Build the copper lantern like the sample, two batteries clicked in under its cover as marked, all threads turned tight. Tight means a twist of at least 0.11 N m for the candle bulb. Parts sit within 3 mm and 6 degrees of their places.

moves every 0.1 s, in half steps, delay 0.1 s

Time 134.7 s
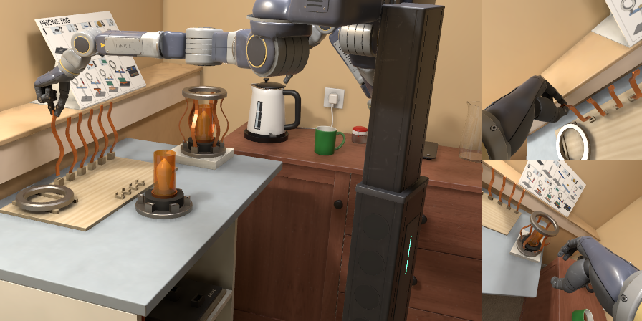C519 R533584707483598511419480556046t515516624i523577625m506577625r490541566l479539559e613596675 L379602641494600503593507464000t515461624i516447626m507455564r490458558l478459552e482550612

L503500497
L503500497
hold
hold
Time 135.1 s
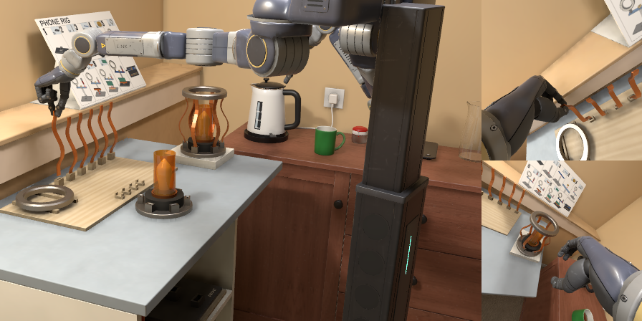C519 R533584707483598511419480556046t515516624i523577625m506577625r490541566l479539559e613596675 L379602641494600503593507464000t515461624i516446626m507455564r490458557l478459552e482550612

L505498496500504500500
L508496493500508500500
L512494492500514500500
L515492489500522500500
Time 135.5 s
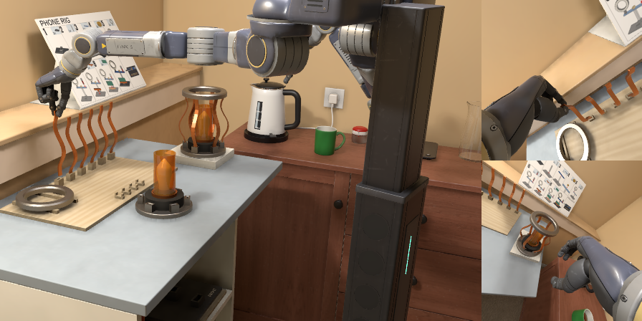C519 R533584707483598511419480556046t515516624i523577625m506577625r490541566l479539559e613596675 L380602641494600503592507460000t515461624i516447626m507455564r490458557l478459552e483550612

L520490485500530500500
L526490483500538500500e496476501
L532488483501546502500e494472500
L536486480501552502500e492474496
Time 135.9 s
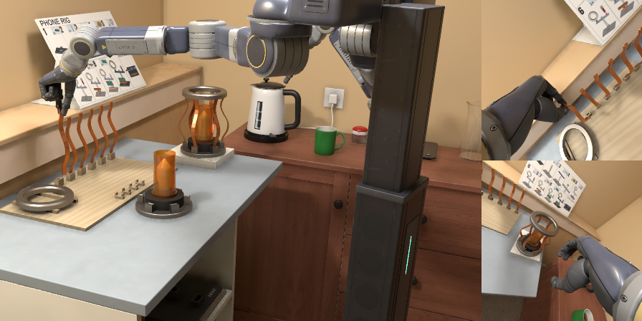C519 R533584707483598511419480556046t515516624i523577625m506577625r490541566l479539559e613596676 L385600639494600504579507439000t515461624i516447626m507455564r490458557l478459552e484546613

L546488479498556501500
L556490478498560501500
L567492480497562499500
L581496482497564497500t502492497r500499500e500490500
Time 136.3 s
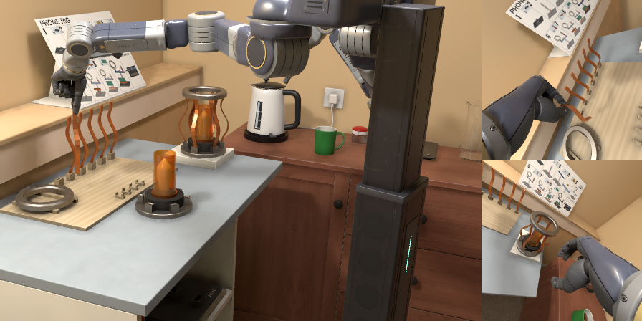C519 R533584707483598511419480556046t515516624i523577625m506577625r490541566l479539559e613596676 L396598635495600506545507411000t515461624i516447626m507455564r490458557l478459552e483541613

L589498484497564497500e508488504
L591500483495564497500e513494506
L586502481495566497500e508502504
L577502477495566497500e503506501
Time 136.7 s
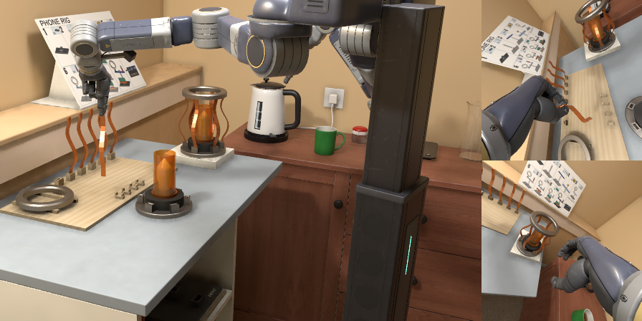C519 R533584707483598511419480556046t515516624i523577625m506577625r490541566l479539559e613596676 L416598632499600505498505400000t515461624i516447626m507455564r490458558l478459552e486539614

L563502473497566499500e495510497
L553502470497568499500e486514494
L544500467497570499500e484506490
L538500467499570498500e479484488
